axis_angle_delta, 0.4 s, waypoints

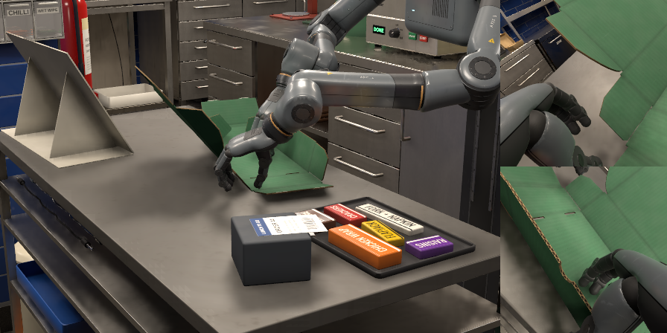R 489 -49 864, -11 -6 -99, 91 39 -13, 65, tips 17 5 124, 27 87 124, 6 87 124, -16 87 121. L 669 230 881, -1 -23 -97, -90 43 -9, 40, tips 17 -19 124, 26 -75 125, 6 -75 124, -15 -75 121. Base. Camera 1138 1727 1404, -29 -91 -30, -95 31 -1

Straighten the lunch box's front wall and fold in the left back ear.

right position: 0.5 -1.5 -0.9; rotation: -0.02 0.01 1.00 22.0; gripper: 6.5; thumb: 0.0 0.1 0.0; index: 0.0 0.0 0.0; middle: 0.0 0.1 0.0; ring: 0.0 0.0 0.0
left position: 0.1 -2.3 -1.2; rotation: 0.00 0.01 1.00 0.5; gripper: 4.0; thumb: 0.0 0.0 0.0; index: 0.0 0.0 0.0; middle: 0.0 0.0 0.0; ring: 0.0 0.0 0.0
